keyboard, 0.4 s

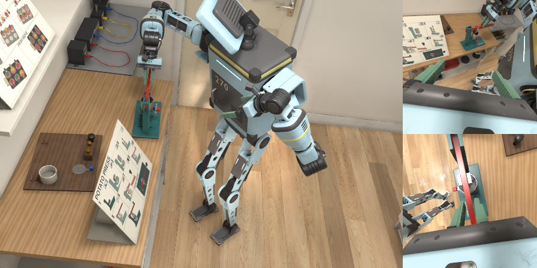R -122 1316 1682, -2 93 -38, -100 -2 -1, 21. L 239 1088 1280, -59 63 51, 62 -5 79, 110. Base. Camera 1533, 7 70 72, 100 -10 0

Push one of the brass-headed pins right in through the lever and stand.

R> r2 z15
